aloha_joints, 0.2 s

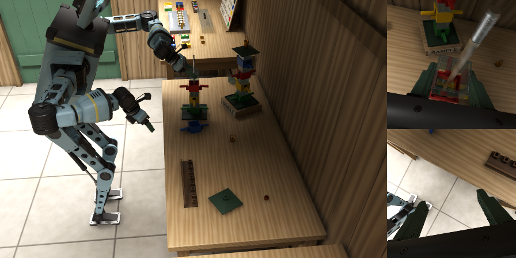R joints 107 103 -86 134 -86 62 -10, 356 -389 973, 33 29 -90, 65 -76 -1, 80. L joints 117 12 -98 96 42 -77 -91, 610 -18 1010, 76 -6 -64, -8 -100 1, 47. Torso joints 433. Base. Camera 470 -1720 1968, 6 79 -61, 100 -8 -1
[2.039, 0.218, -1.705, 1.682, 0.728, -1.338, -1.591, 0.43, 1.869, 1.798, -1.499, 2.346, -1.496, 1.082, -0.177, 0.73, 0.433, 0.000, 0.000, 0.000]

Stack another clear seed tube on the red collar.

[2.027, 0.217, -1.712, 1.684, 0.714, -1.336, -1.582, 0.35, 1.868, 1.797, -1.499, 2.345, -1.497, 1.081, -0.176, 0.73, 0.433, 0.000, 0.000, 0.000]
